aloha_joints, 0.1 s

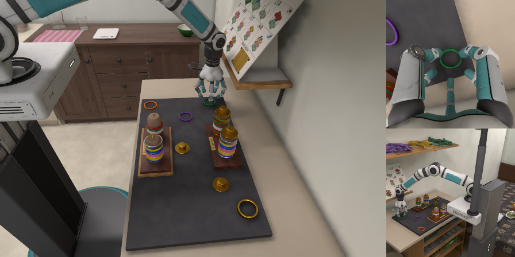R joints -25 66 67 0 47 14, 661 287 888, 0 0 -100, 98 20 0, 66, tips 0 -41 147, 39 -13 147, 24 33 146, -24 33 146, -39 -12 147. Torso joints 807. Base. Camera 473 -573 1464, 10 73 -67, 99 -11 3
[-0.444, 1.145, 1.166, 0.002, 0.827, 0.240, 0.42, 0.000, -0.041, 0.147, 0.039, -0.013, 0.147, 0.024, 0.033, 0.146, -0.024, 0.033, 0.146, -0.039, -0.012, 0.147, 0.807, 0.000, 0.000, 0.000]

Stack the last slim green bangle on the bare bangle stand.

[-0.444, 1.162, 1.155, 0.001, 0.821, 0.240, 0.42, 0.000, -0.042, 0.147, 0.039, -0.013, 0.147, 0.024, 0.034, 0.146, -0.024, 0.033, 0.146, -0.038, -0.012, 0.147, 0.807, 0.000, 0.000, 0.000]
